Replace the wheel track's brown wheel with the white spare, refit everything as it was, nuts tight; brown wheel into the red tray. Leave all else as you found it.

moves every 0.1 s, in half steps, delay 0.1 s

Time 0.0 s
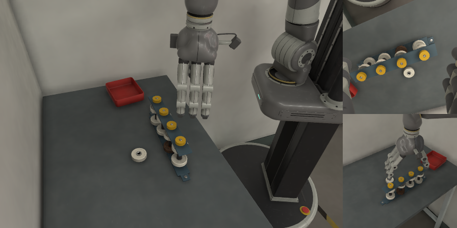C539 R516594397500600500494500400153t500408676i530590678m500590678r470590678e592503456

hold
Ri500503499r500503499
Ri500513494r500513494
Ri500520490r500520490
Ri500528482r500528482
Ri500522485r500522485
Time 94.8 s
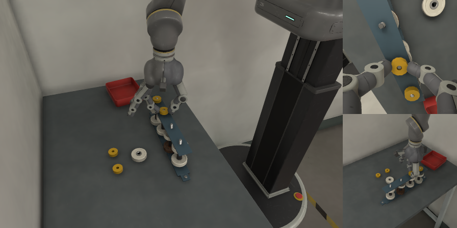C539 R496622412500600500400500495023t500475675i530599675m500521678r470602674e529461422

R502498501500394500500
R500498500500394500500
R500500500500394500500
R502498501500394500500
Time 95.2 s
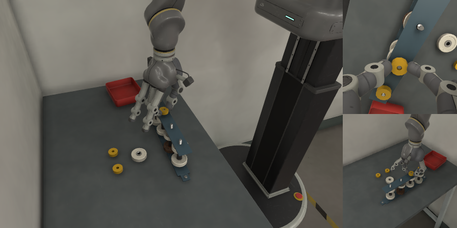C539 R496622412500600500444500417023t500475675i530599675m500521678r470602674e525460430

R502498501500394500500
R502500501500392500500
R502500501501394498500
R502498501501394498500
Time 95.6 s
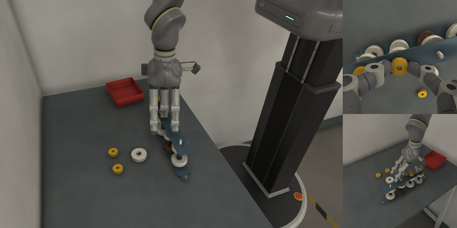C539 R496622412500600500524500403023t500475675i530599675m500521678r470602674e522461438

R502498501500392500500
R502500501500392500500
R502498501500394500500
R502498501500394500500
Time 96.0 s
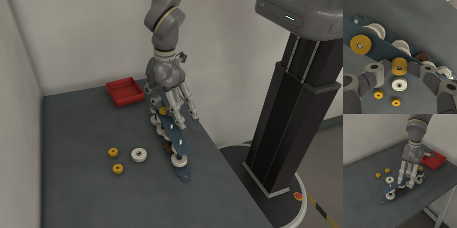C539 R496622412500600500588500452023t500475675i530599675m500521678r470602674e519463446

R502500501500394500500
R501500503500394500500
R501498503500396500500
R500498500500400500500
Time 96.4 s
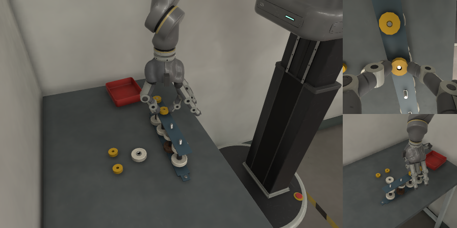C539 R496622413500600500595500532023t500475675i530599675m500521678r470602674e516465454

R500500500500416500500
R500500500500438500500
R500498500500466500500
R500494500
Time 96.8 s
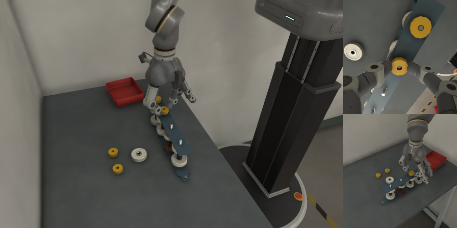C539 R496622413500600500569500573023t500475675i530599675m500521678r470602674e515467458

hold
hold
hold
R500482500
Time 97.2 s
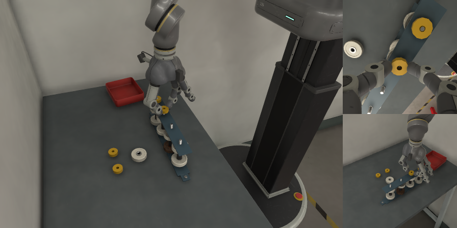C539 R496621413500600500569500573023t500475675i530599675m500521678r470602674e516467458

R497466501498504499500
R488462499500524500500
R475472498500550500500
R457486493500576500500
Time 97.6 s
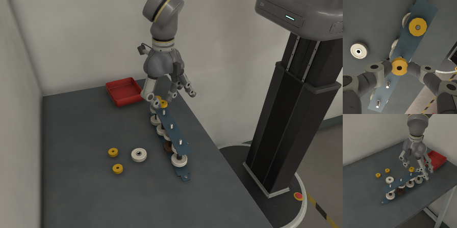C539 R494615413500600500578500563023t500475675i530599675m500521678r470602674e518463460

R446502490500596500500
R443512491500604500500
R442518492500604500500
R442518492500604500500
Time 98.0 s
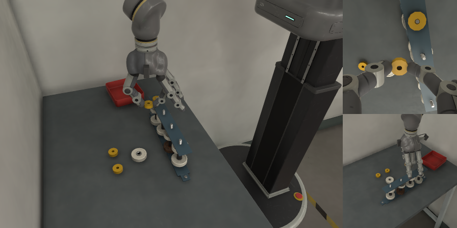C539 R483615411500600500600500494023t500475675i530599675m500521678r470602674e517465457

R442518492500606500500
R442518492499606502500
R444520494501604503500
R443520491502604501500
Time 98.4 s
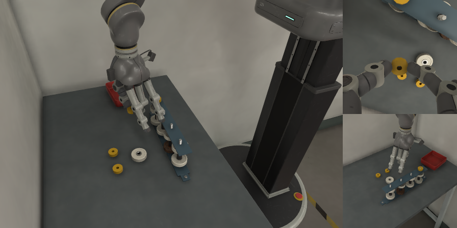C539 R468620409500600500556500417023t500475675i530599675m500521678r470602674e513472447

R443522491500606500500
R443532491500604500500
R444546494499602502500
R454568493501586503500
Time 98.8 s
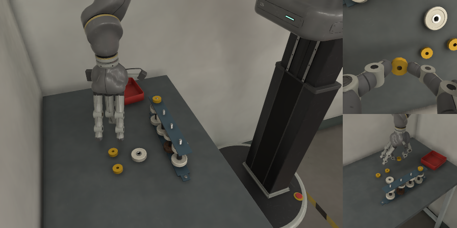C539 R455628407501600500478500403023t500475675i530599675m500521678r470602674e510483439

R465584495502566501500
R481578497499538502500
R493562500499514502500
R499540502
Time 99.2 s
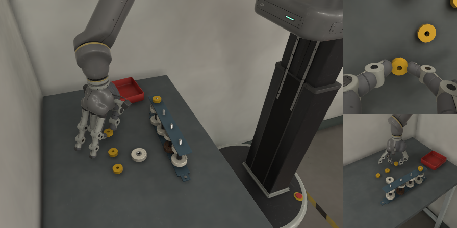C539 R450643406501600500447501415023t500475675i530599675m500521678r470602674e507496434

R502524501
hold
R502502501499500502500
hold
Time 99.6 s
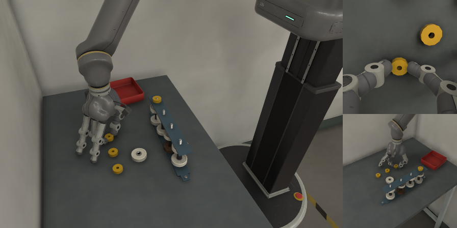C539 R450647406500600500447500415022t500476675i530599675m500521678r470602674e506501433

hold
Rt500508498m500487496r500505497
R500500500t500503499m500495498r500502499
Rt500499500m500501500r500501500
R500498500t500498500m500502500r500499500
Rt500496500m500503500
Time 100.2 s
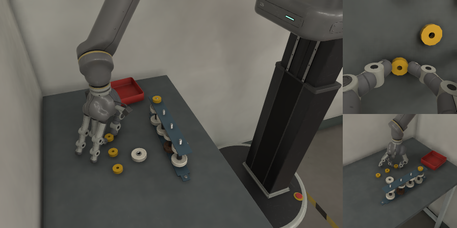C539 R450647406500600500447500415025t500475675i530599675m500523678r470602674e506500433

R500494500t500496500m500504500r500498501
R502480501500502500500t500494500i500512493m500506500r500510494
R505466503500510500500t500496500i500515491r500516489
R519454511500536500500i500514491r500517488
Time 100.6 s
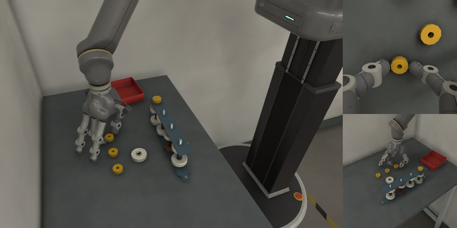C539 R450645406500600500447500415033t500471676i530601674m500526678r470603673e506499434

R534448518501564498500i500510493r500513490
R545448526501584498500i500506495r500510492
R552454530500598500500i500506495
R553460533500602500500i500505496r500504497
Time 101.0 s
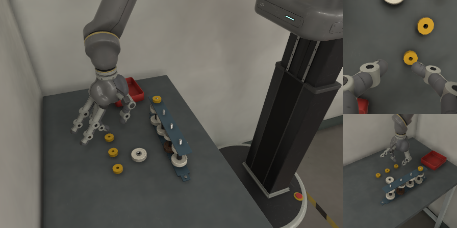C539 R457634410500600500415500447038t500468676i530615665m500530678r470621661e511485432

R553464533501602498500i500505496
R554466531499602497500i500505496r500501499
R555466530499602497500i500505496
R555464532501602498500i500505495
